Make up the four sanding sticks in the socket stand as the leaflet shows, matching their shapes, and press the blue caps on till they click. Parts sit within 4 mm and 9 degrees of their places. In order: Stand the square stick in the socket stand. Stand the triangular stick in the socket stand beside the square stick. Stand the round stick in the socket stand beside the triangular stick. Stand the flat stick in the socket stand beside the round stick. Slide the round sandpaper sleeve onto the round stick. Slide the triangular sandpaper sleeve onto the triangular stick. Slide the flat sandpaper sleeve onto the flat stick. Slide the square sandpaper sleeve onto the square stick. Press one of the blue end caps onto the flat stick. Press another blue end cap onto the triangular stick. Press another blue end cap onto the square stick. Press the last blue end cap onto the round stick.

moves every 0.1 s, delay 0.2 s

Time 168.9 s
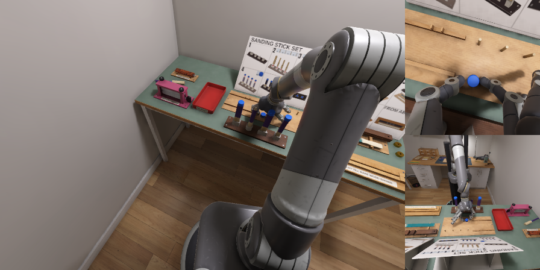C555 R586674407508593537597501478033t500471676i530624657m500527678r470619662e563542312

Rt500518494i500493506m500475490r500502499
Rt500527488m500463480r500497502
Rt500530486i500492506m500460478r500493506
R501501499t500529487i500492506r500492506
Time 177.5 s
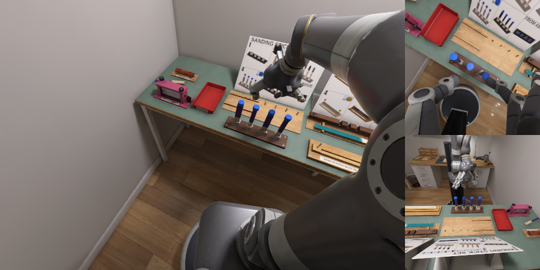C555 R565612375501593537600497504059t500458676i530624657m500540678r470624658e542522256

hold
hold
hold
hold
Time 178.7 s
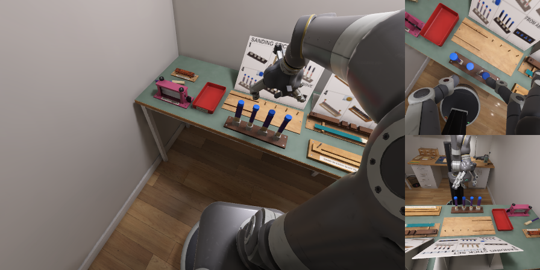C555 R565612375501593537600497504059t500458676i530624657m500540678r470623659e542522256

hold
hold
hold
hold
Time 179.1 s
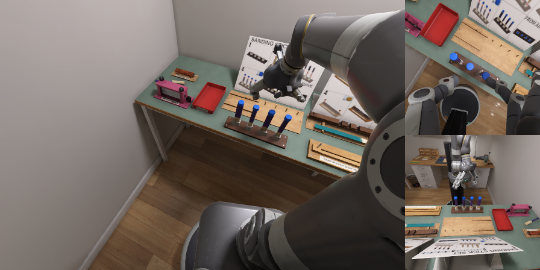C555 R565612375501593537600497504059t500458676i530624657m500540678r470623659e542522256

hold
hold
hold
hold
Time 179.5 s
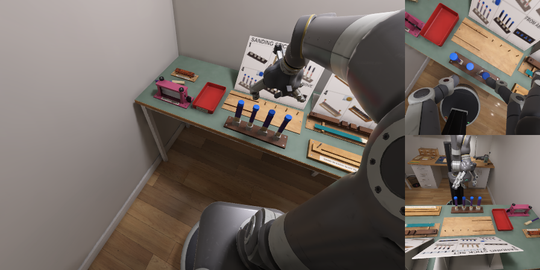C555 R565612375501593537600497504059t500458676i530624657m500540678r470623659e542522256

done
